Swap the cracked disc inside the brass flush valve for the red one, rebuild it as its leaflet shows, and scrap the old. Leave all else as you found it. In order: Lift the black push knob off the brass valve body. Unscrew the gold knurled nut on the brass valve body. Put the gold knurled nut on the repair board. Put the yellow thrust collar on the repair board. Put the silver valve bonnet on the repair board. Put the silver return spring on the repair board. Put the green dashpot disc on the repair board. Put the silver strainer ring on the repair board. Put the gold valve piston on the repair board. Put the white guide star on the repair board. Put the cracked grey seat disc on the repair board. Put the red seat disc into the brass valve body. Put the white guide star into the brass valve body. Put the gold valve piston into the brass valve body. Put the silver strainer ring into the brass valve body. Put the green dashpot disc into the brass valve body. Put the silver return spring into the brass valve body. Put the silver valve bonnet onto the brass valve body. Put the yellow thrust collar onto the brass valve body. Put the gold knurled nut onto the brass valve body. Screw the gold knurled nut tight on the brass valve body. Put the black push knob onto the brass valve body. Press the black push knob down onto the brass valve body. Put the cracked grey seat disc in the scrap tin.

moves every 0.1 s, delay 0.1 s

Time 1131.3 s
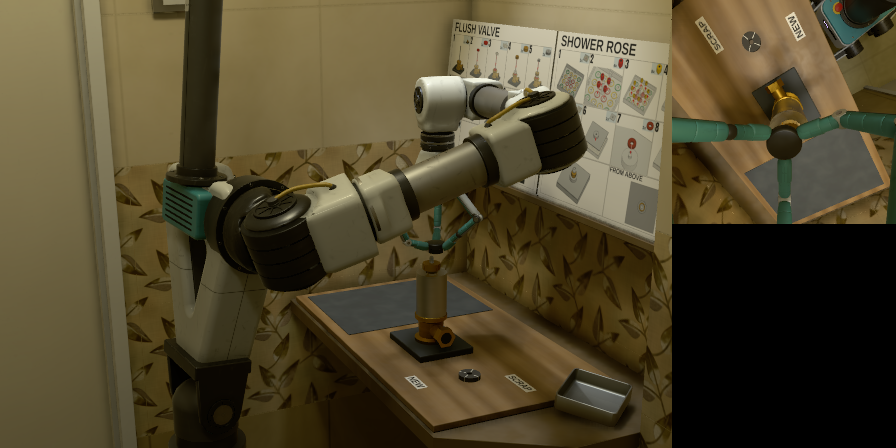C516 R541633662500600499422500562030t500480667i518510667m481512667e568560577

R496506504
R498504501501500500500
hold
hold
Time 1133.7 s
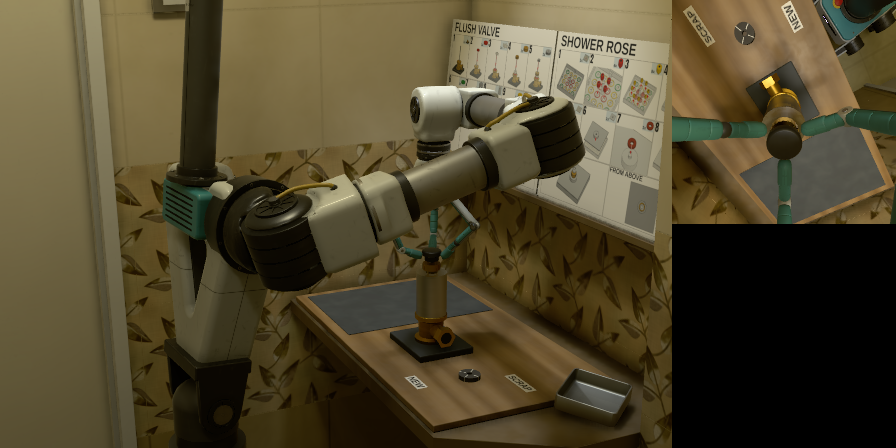C516 R540638664499600500422499562040t500474667i523513668m478514667e568562579

R498484501t500504501i495498500m504497501
Rt500505500m504497500
Rt500505500i496497500m505497500
Rt500505500i496497500m505497500
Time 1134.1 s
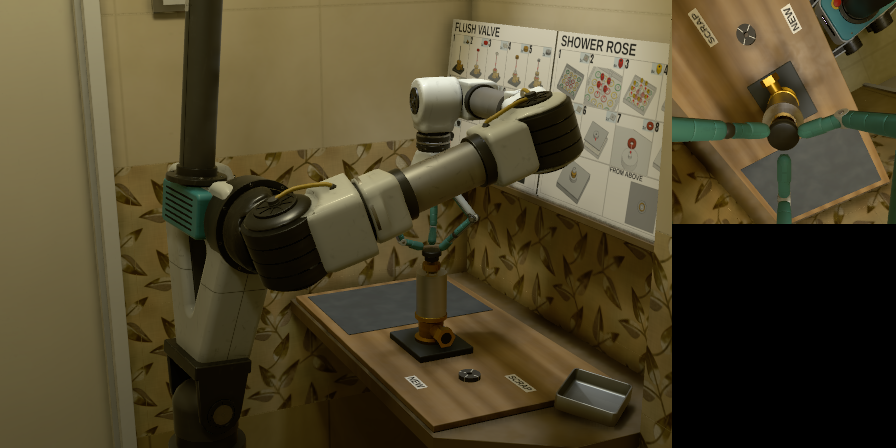C516 R540634664499600500422499562032t500478668i519511668m481511668e568560579

Rt500505500i496497500
Rt500505500i496498500m505497500
Rt500505500i496498500m505497500
Rt500505500i496498500m505497500
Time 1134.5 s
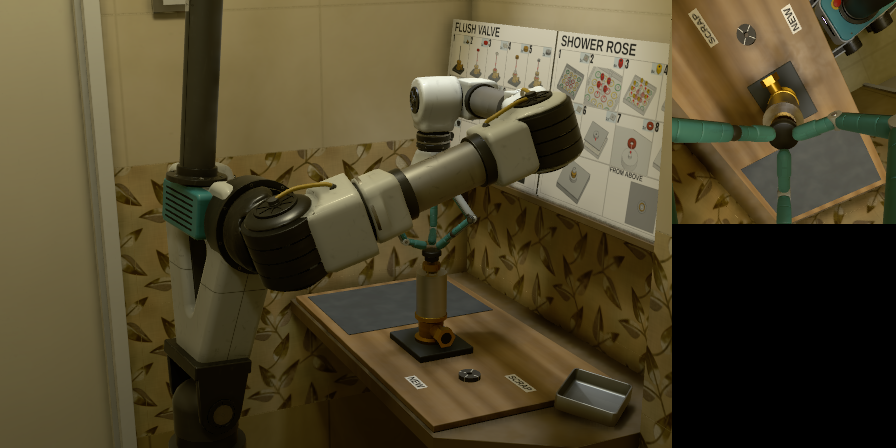C516 R540634664499600500422499562019t500484668i514508667m486508668e568560579

Rt500505500i496498500m505497500
Rt500505500i496498500m505497500
Rt500505500i496498500m505497500
Rt500505500i496498500m505497500
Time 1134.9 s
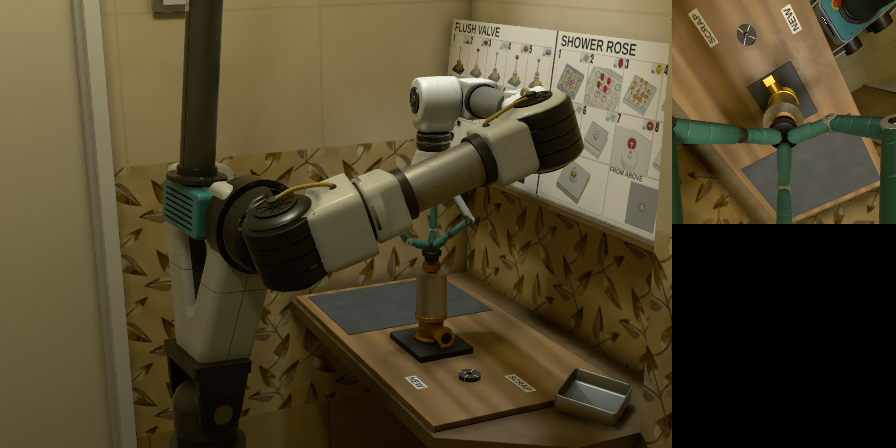C516 R540634664499600500422499562006t500491668i509505667m493504668e568560579

Rt500505500i496498500
Ri496497500
R499502500t500502499i498499499m502498498
R499505500t500504497i496498497m505496496
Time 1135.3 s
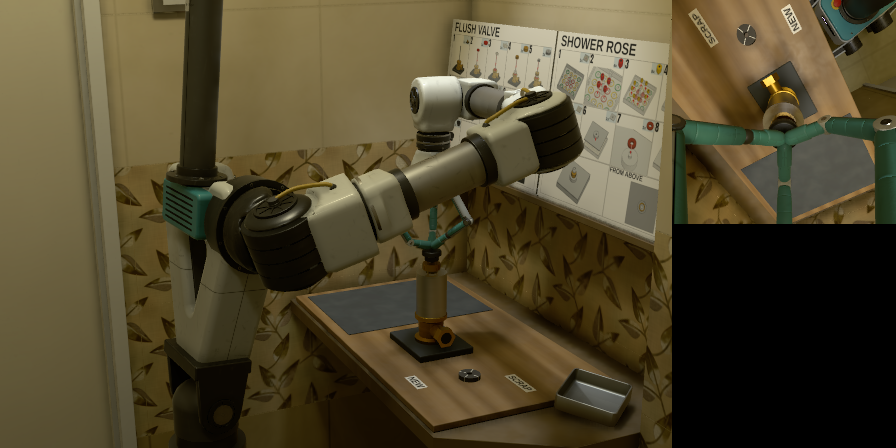C516 R540634664499600500422499562000t500495669i506503669m495503669e568560579

R499507500
R499508501
R498509501
R498511501t500505498i494496497m507495496
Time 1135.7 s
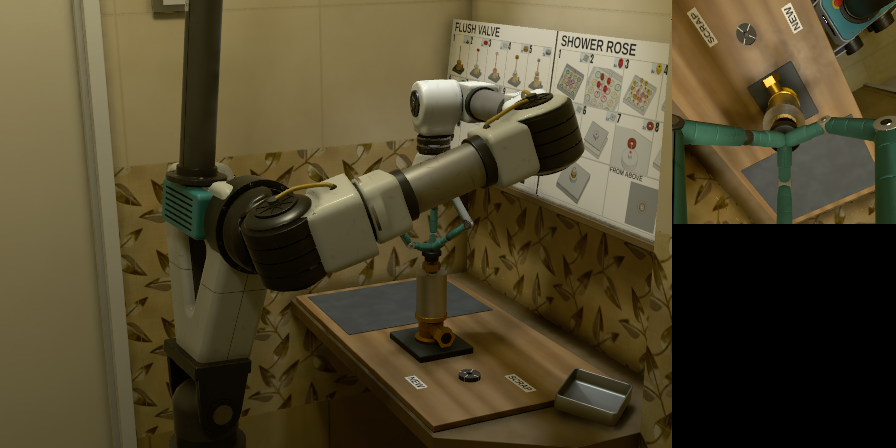C516 R540635664500600501422499562000t500496667i505504667m496503668e568561579

R498513501t500507497i492495496m510494495
R498515501
R498515501
hold
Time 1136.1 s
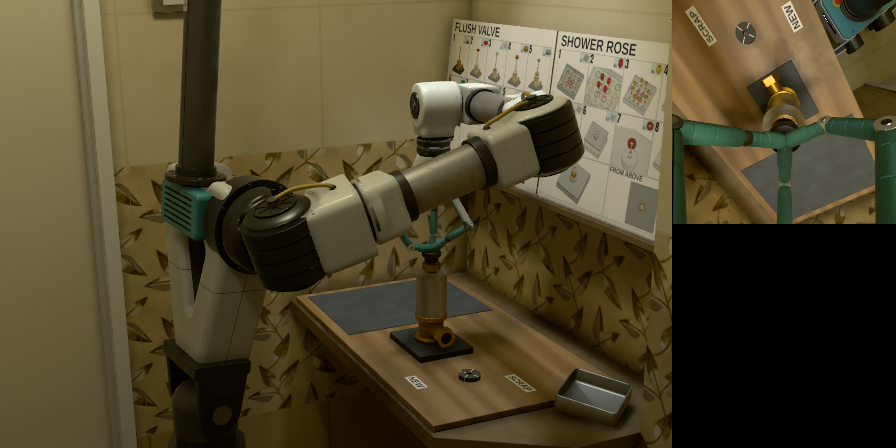C516 R540636664500600501422499562000t500496665i505503666m496503666e568561579

Rm509494497
hold
hold
R498504501
R498495501t500506499i493496498
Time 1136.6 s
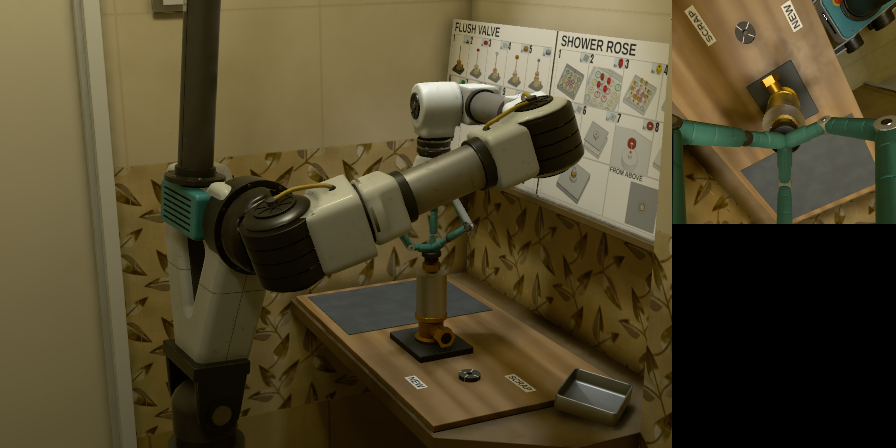C516 R540636664499600502422499562000t500496665i505503665m496503666e568562579

R498493501t500499500i499499499m502498499
Rt500487501i510505500m490505500
Rt500479501i517510501m482510500
Rt500481502i516510502m482510501
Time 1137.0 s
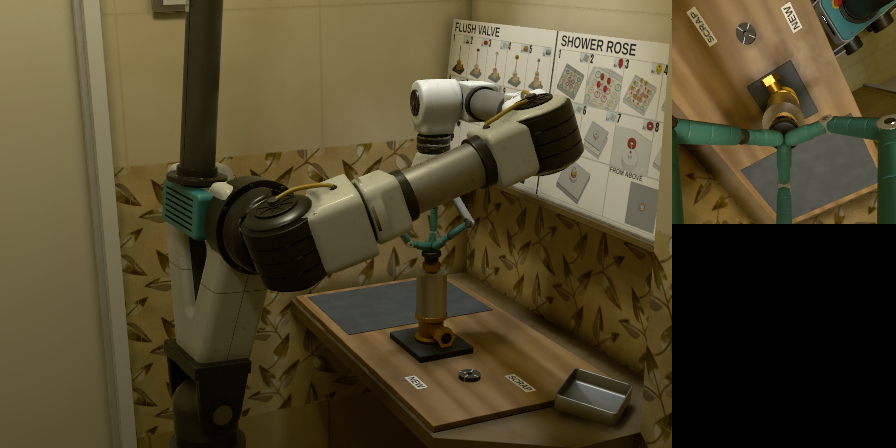C516 R540635664499600500422499562010t500488666i510505666m491505666e568561580

hold
Rt500497500
hold
R499500500
R499506500
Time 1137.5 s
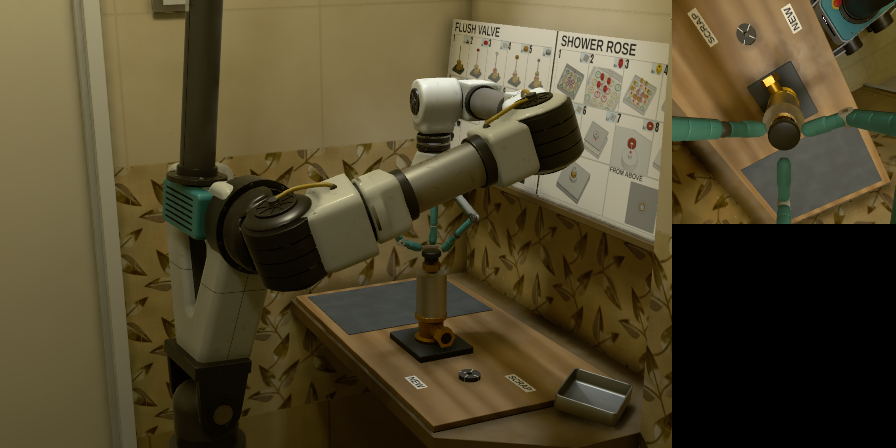C516 R540635664499600500422499562041t500473668i523514668m477513668e568561579

R499512500
R498512500
hold
hold
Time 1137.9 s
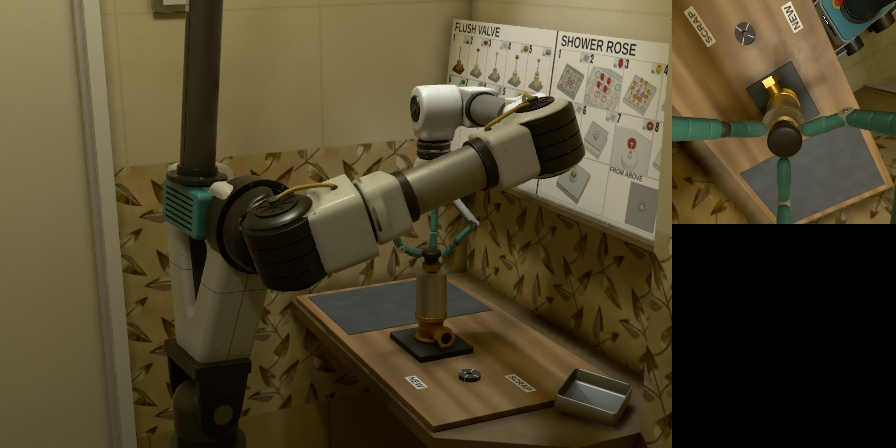C516 R540638664499600500422499562041t500473668i523514668m477513668e568562580

hold
Rt500503500i498498500m503499500
Rt500505500i496497500m504498500
Rt500505500i496497500m504498500
Rt500505500i495497500m504497500
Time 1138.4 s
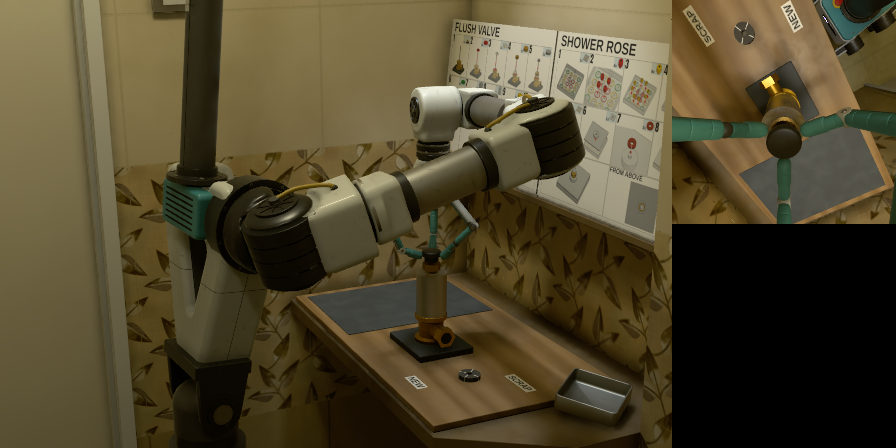C516 R540638664499600500422499562036t500476668i521512668m479512668e569562580

Rt500501500i499500500m501499500
Rt500503498i496498498m503498498
Rt500505496i494496496m506496496
Rt500507496i492495495m508495495
hold
R499498501m507496497
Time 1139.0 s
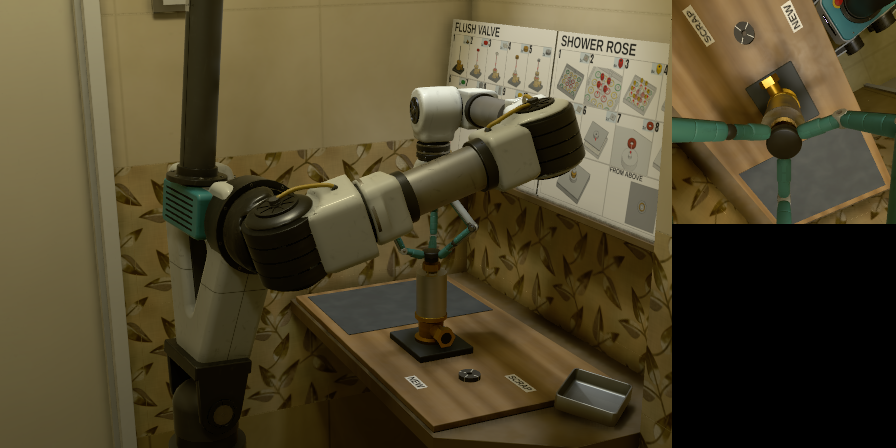C516 R540638664499600500422499562030t500479667i519510667m481511667e568562580

R499497501i493496497
R499496501
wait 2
Rt500504498i494497497m505497497
Rt500501499i498499499m502499499
Rt500499500i501500500m499500500
Rt500499500i501501500m499501500
Rt500498500i501501500m498501500
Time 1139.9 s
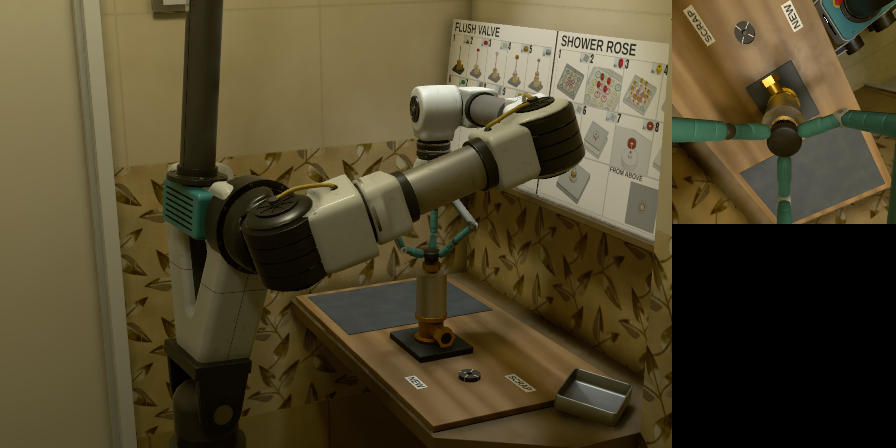C516 R540638664500600501422499562032t500478667i520511668m481511668e568562580

Rt500498500i502501500m498501500
R498500500t500494500i505503499m495503500
Rm496502500
Ri503502500
hold
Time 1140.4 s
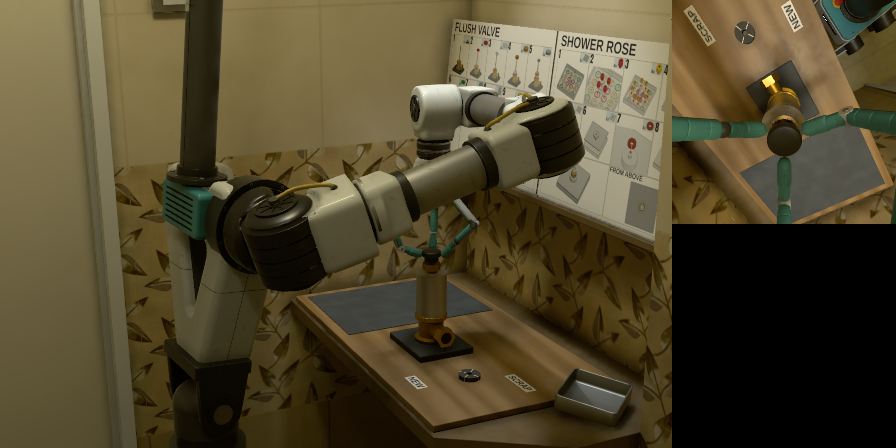C516 R540637664499600500422499562041t500474667i524513667m477514668e568562580

Rt500499501
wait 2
R499492500
R499485499
R503480491
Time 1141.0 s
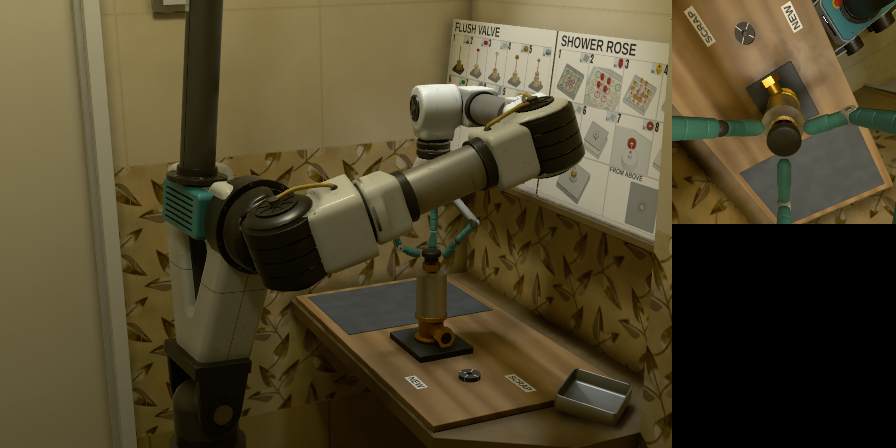C516 R540637664499600500422499562045t500471668i526514668m476514668e568562580

R507483480
R514494464e509497461
R519507451
R521521445
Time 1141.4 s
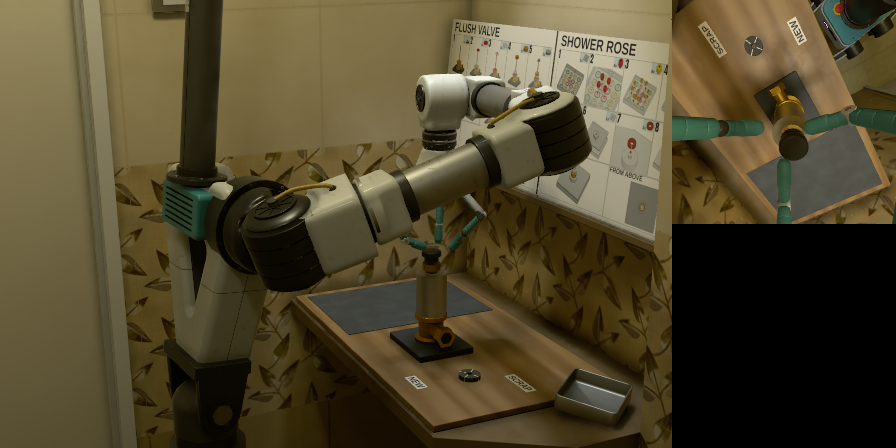C516 R543633657500600501422499562045t500471668i526514668m476514668e569560573

R521531446
R519542451
R516550457
R512557466
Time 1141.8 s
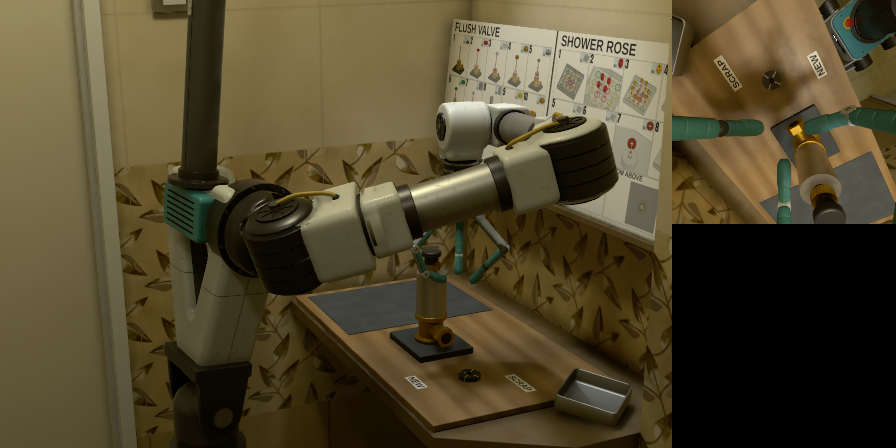C516 R549644639499600501422499562045t500471668i526514668m476514668e573565555

R509561473
R506562482e505530485
R503560489e504527493
R501549495
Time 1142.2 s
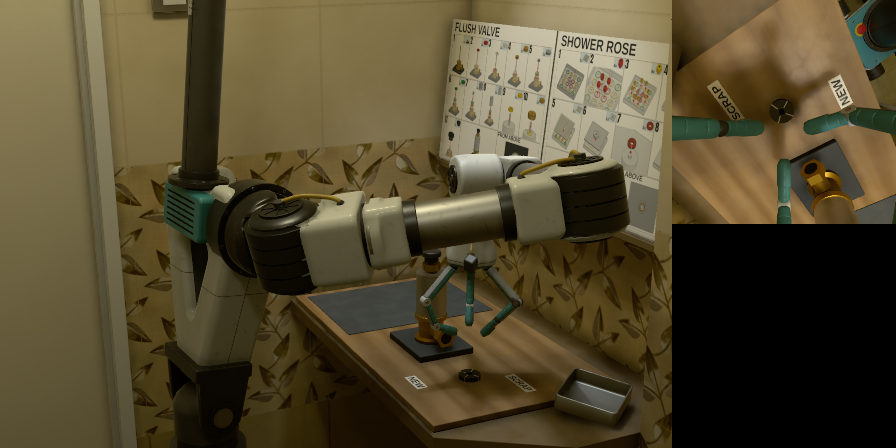C516 R553664630499600500422499562045t500471668i526514668m476514668e575575545

R499536498
R499520500
R498509500
hold
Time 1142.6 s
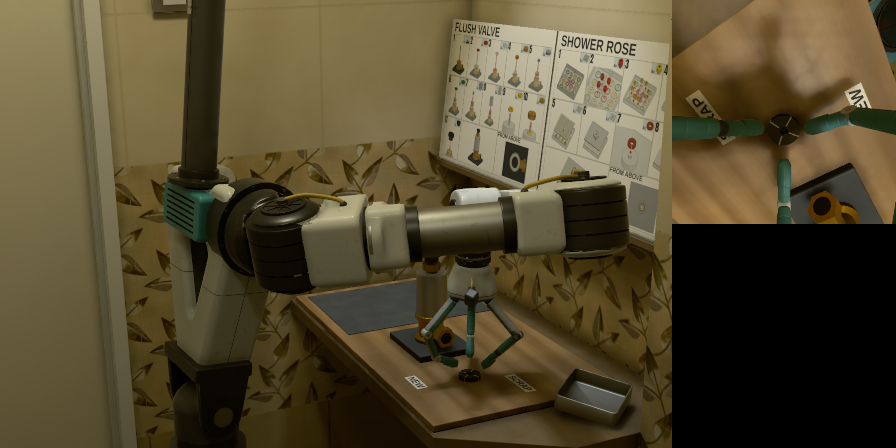C516 R553676629499600500422499562045t500471668i526514668m476514668e576581546

hold
hold
R499504500
R499509500
R499513500
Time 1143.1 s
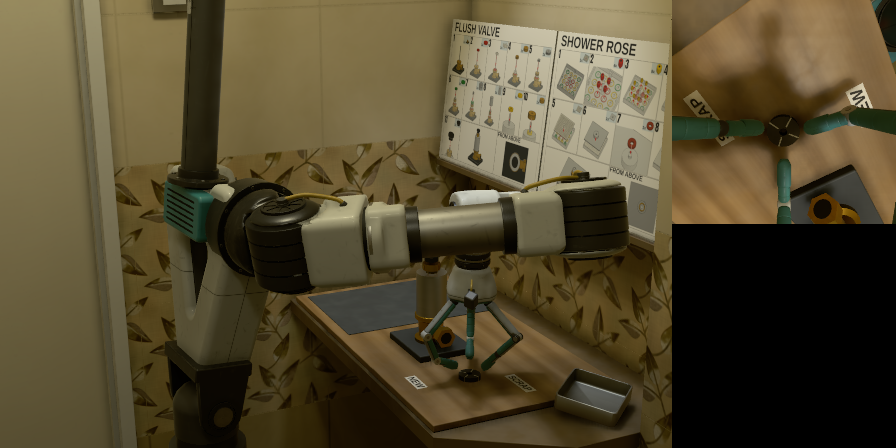C516 R553676629499600500422499562045t500471668i526514668m476514668e576582546

R499513500
R499510500
R499507500
hold
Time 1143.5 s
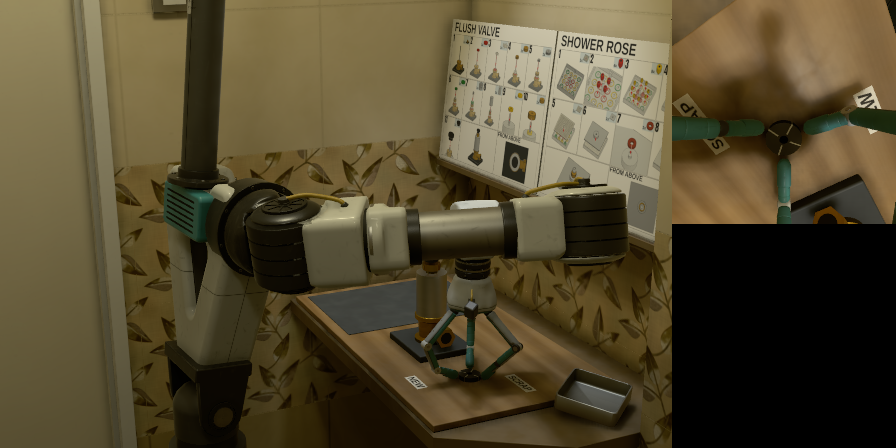C516 R553681629499600500422499562045t500471668i526514668m476514668e576584546

R498502500
hold
Rt500503500i497499500m503498500
Rt500505500i495498500m504497500
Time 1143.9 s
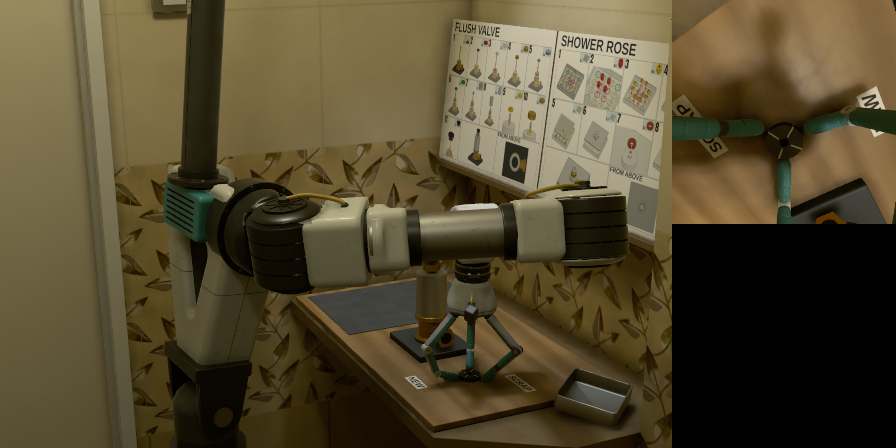C516 R553682629500600500422499562045t500471668i525514668m476514668e576585546

Rt500505500i495498500m504497500
Rt500505500i496497500m504498500
Rt500505500i496497500m505498500
R499500501t500501500i499500500m501500500
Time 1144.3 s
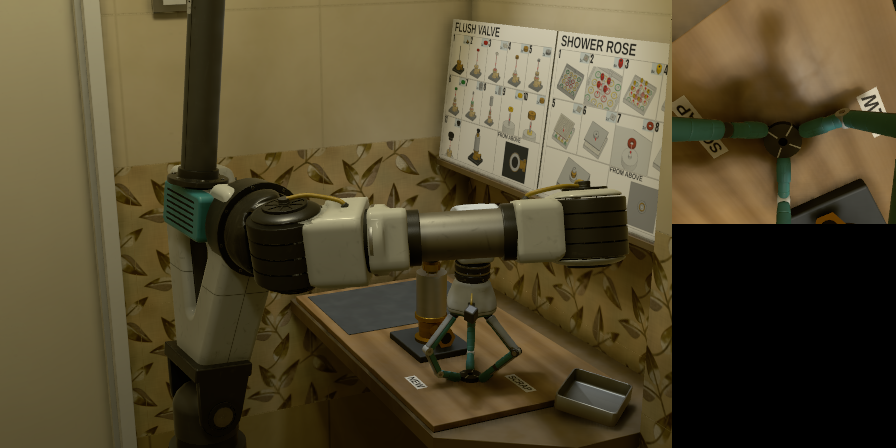C516 R553682628500600500422500562034t500476668i520512668m480511668e576585546

Rt500502499i497499498m503498498
Rt500505497i494497496m505496496
R499499501
R498493501
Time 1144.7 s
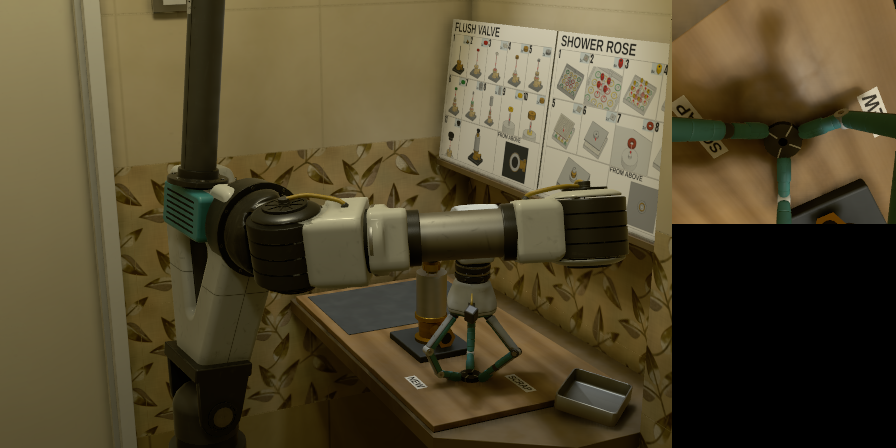C516 R553682629500600500422499562032t500477667i519511667m481511667e576585546

R498484500m505497498
R500470500500498498500
R503459498501495497500
R512455494502492495500e496478480
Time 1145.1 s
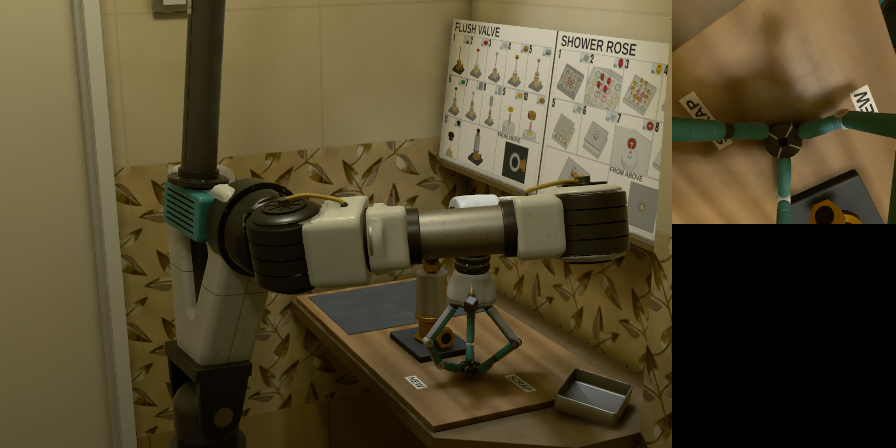C516 R553676629500600500421500561032t500477667i519511667m481511667e576583546

R522458490502490494500e495479472
R534467485502488493500e494485467
R542477483502487492500e493491465
R547487481502487492500
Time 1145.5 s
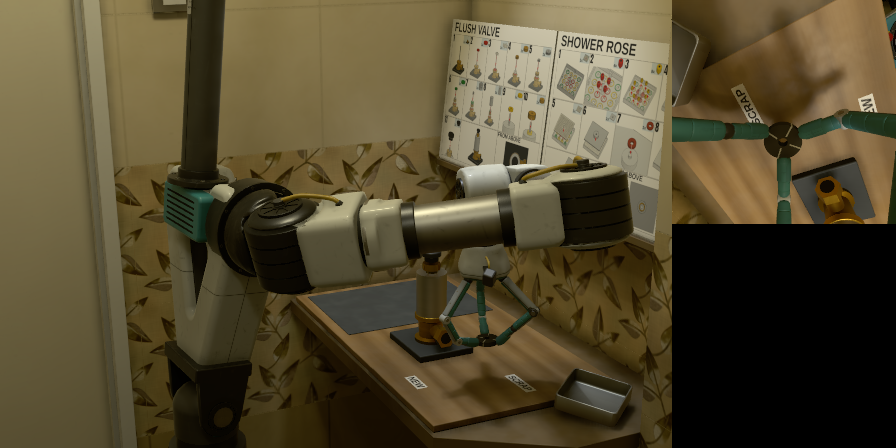C516 R560665626506600503415503553032t500477667i519511667m481511667e574576539

R549494481501487492500
R549500480501487492500
R550504480501487491500
R550507480501487491500
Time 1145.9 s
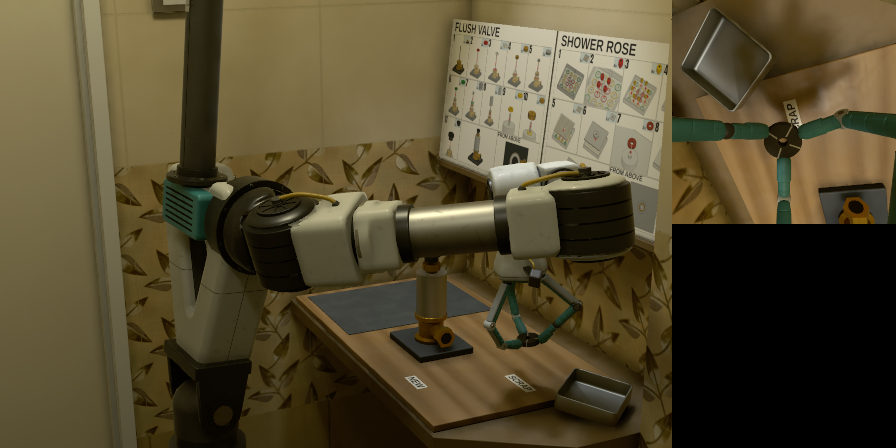C516 R579662618515599507408511538032t500477667i519511667m481511667e572576527

R548509480501487491500
R547512481500488491500
R543513483500488491500
R535513486500490492500
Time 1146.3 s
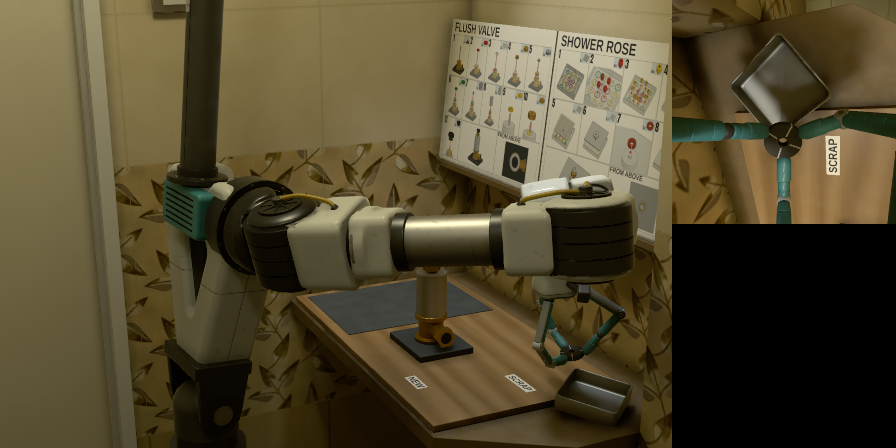C516 R595666611523597510405520524032t500477667i519511667m481511667e569579518

R524511490500493494500e496505487
R513507495
hold
hold
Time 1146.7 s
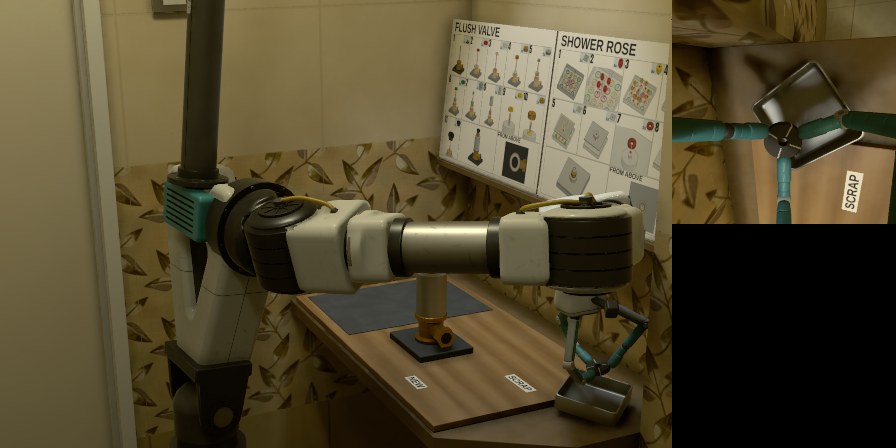C516 R604669608528595512405526517032t500477667i519511667m481511667e568581514

hold
hold
R497504497
R496510494
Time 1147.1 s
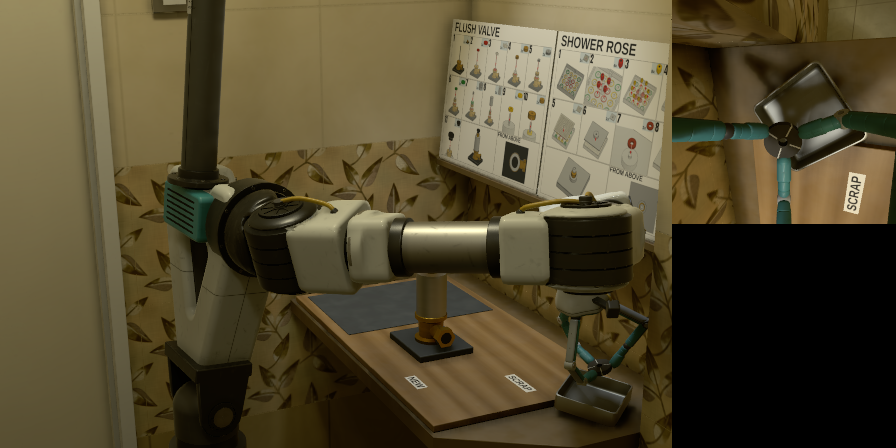C516 R604669608528595512405526517032t500477667i519511667m481511667e568581514

R496515494
R497516496t500503499i497497499m504497498
R498512498t500501500i499499500m501499500
Rt500499500i501500500m499500500
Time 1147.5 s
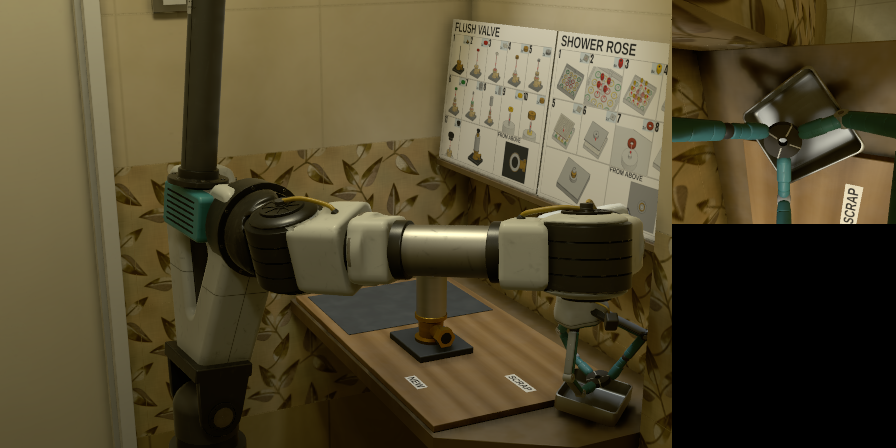C516 R603674606528595512405526517032t500477667i519511667m481511667e567583513

Rt500499500i501501500m499501500
Rt500498500i501501500m498501500
Ri501501500
hold
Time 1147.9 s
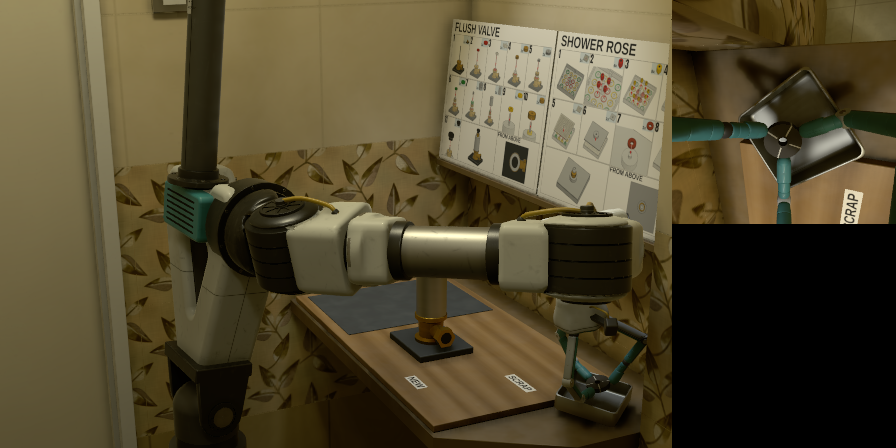C516 R603676606528595512405526517036t500475667i521512667m479512667e567584513

Ri502501500m498501500
hold
hold
hold
R498491501
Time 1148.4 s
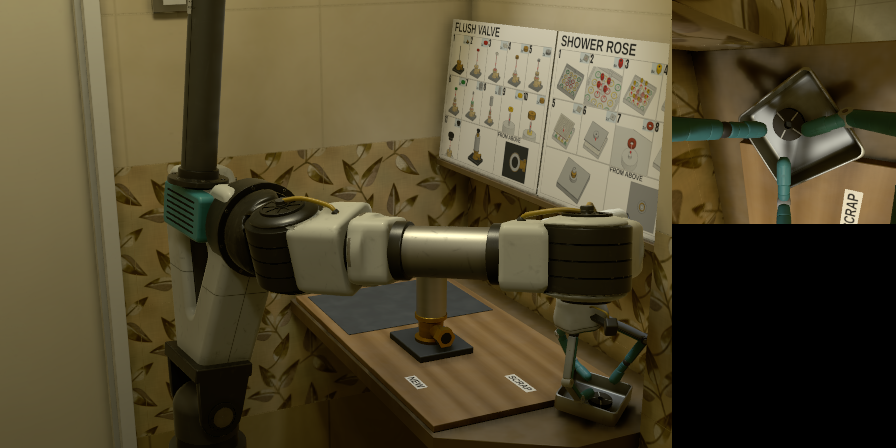C516 R603676606528595512405526517040t500474667i523513667m477513667e567584513

R498482501
R498467501
R496454500e495485492
R489445499e493481489
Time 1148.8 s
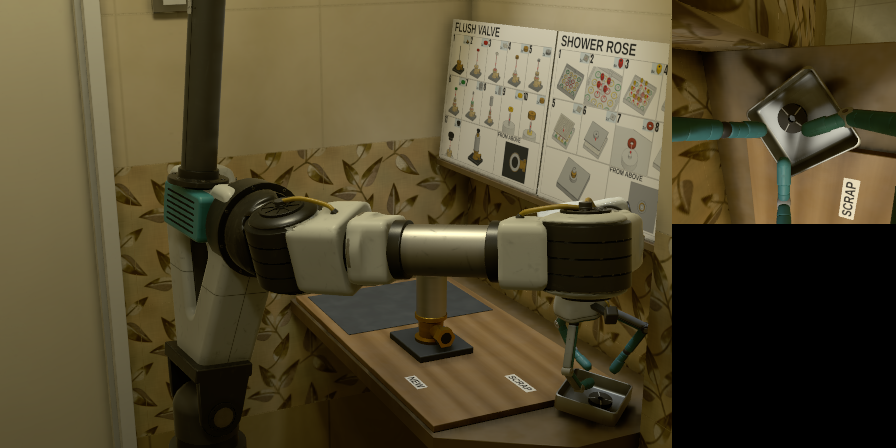C516 R603669606528595512405526517040t500474667i523513667m477513667e567582512

R478441498
R466445497500499500500
R457450496
R452458495
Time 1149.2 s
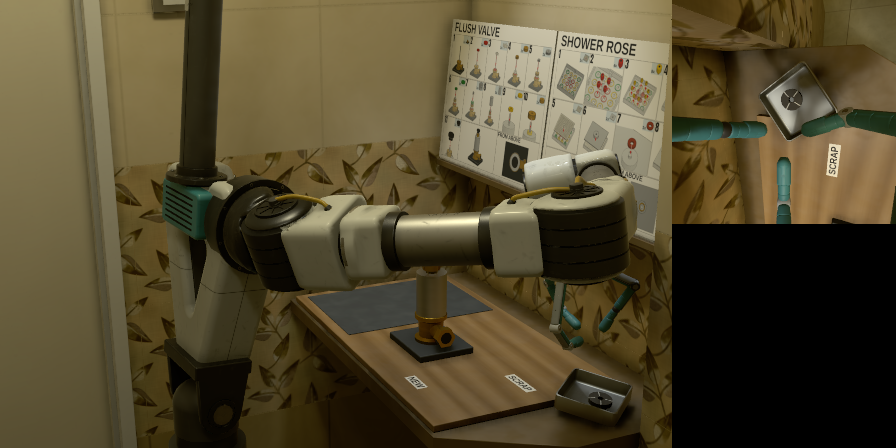C516 R596651606528595512405526517040t500474667i523513667m477513667e565576509

R452464494
R459473495
R469481497e495490496
R482489498e496493497
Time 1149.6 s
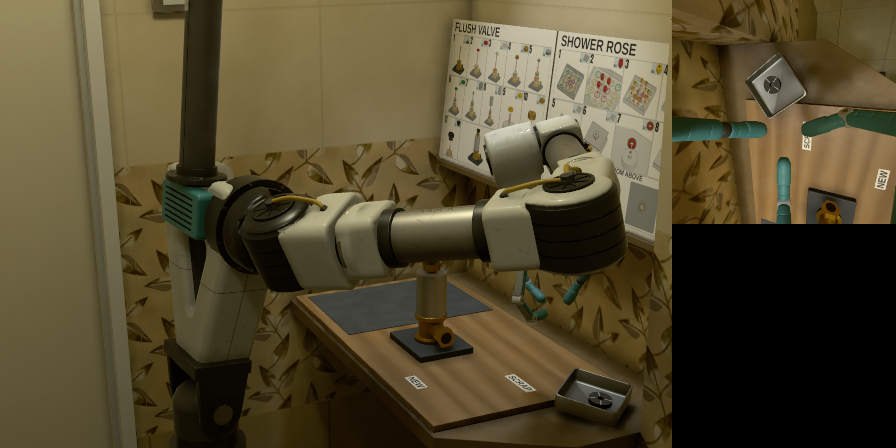C516 R581640604529595513405526516040t500474667i523513667m477513667e563572507

R491494500e498498497
hold
hold
hold
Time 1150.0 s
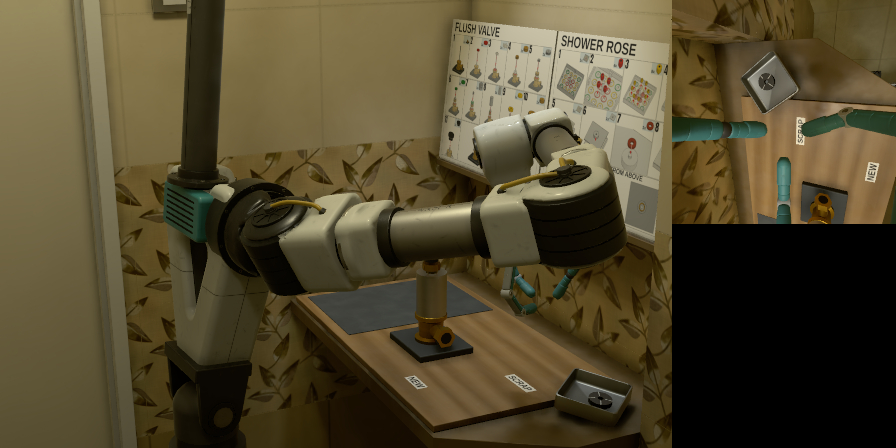C516 R578638604528595512405526516040t500474667i523513667m477513667e562570507

hold
hold
hold
hold
